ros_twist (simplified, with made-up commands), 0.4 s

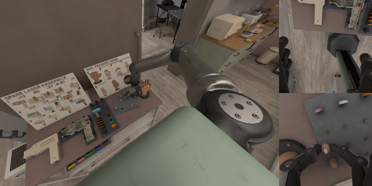R 534 -282 51, 2 3 -100, 44 90 4, 11, tips 0 -15 145, 23 92 138, 0 14 146, -23 91 138. L 427 339 390, 0 0 -100, 0 -100 0, 126, tips 0 76 145, 23 -74 147, 0 -74 147, -23 -74 147. Base. Head -35 53. Camera 116 -42 746, 49 -34 -80, -57 -82 0

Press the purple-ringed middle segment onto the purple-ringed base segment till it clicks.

right_twist: {linear: {x: -0.003, y: -0.026, z: 0.195}, angular: {x: 0.02, y: 0.00, z: -1.18}}
right_gripper: {position: 0.000}
right_thumb: {thumb_x: 0.000, thumb_y: 0.000, thumb_z: 0.000}
right_index: {index_x: 0.000, index_y: -0.014, index_z: 0.008}
right_middle: {middle_x: 0.000, middle_y: -0.003, middle_z: 0.000}
right_ring: {ring_x: 0.000, ring_y: -0.021, ring_z: 0.012}
left_twist: {linear: {x: 0.000, y: 0.001, z: 0.000}, angular: {x: 0.00, y: 0.00, z: 0.00}}
left_gripper: {position: 0.126}
left_thumb: {thumb_x: 0.000, thumb_y: 0.000, thumb_z: 0.000}
left_index: {index_x: 0.000, index_y: 0.000, index_z: 0.000}
left_middle: {middle_x: 0.000, middle_y: 0.000, middle_z: 0.000}
left_ring: {ring_x: 0.000, ring_y: 0.000, ring_z: 0.000}
cmd_vel: {linear: {x: 0.000, y: 0.000}, angular: {z: 0.000}}
head: {pan: 0.00, tilt: 0.00}
